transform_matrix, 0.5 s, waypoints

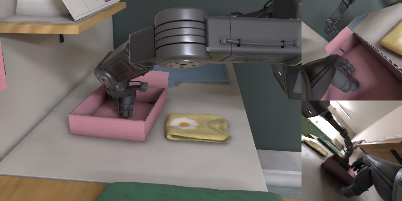R 503 -258 91, 9 63 -77, 11 76 64, 56, tips 13 5 105, 17 74 106, 4 74 105, -10 75 102, -23 76 91. L 525 15 16, 0 -6 -100, -1 100 -6, 28, tips 13 -19 104, 17 -60 105, 4 -60 105, -10 -60 103, -23 -62 91. Base. Camera 326 925 429, 13 -92 -37, -99 -14 -1
right matrix: -0.989 0.112 0.091 0.503 0.145 0.759 0.635 -0.258 0.002 0.641 -0.767 0.091; gripper: 0.056; thumb: 0.013 0.005 0.105; index: 0.017 0.074 0.106; middle: 0.004 0.074 0.105; ring: -0.010 0.075 0.102; little: -0.023 0.076 0.091
left matrix: -1.000 -0.014 0.001 0.525 -0.014 0.998 -0.057 0.015 0.000 -0.057 -0.998 0.016; gripper: 0.028; thumb: 0.013 -0.019 0.104; index: 0.017 -0.060 0.105; middle: 0.004 -0.060 0.105; ring: -0.010 -0.060 0.103; little: -0.023 -0.062 0.091
base: 0.000 0.000 0.000

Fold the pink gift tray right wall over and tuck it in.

right matrix: -0.989 0.112 0.092 0.503 0.145 0.755 0.640 -0.267 0.002 0.646 -0.763 0.062; thumb: 0.013 0.004 0.105; index: 0.017 0.075 0.106; middle: 0.004 0.073 0.105; ring: -0.010 0.074 0.102
left matrix: -1.000 -0.012 -0.001 0.525 -0.012 0.998 -0.067 0.016 0.001 -0.067 -0.998 0.008; gripper: 0.030; thumb: 0.012 -0.017 0.105; ring: -0.010 -0.060 0.102
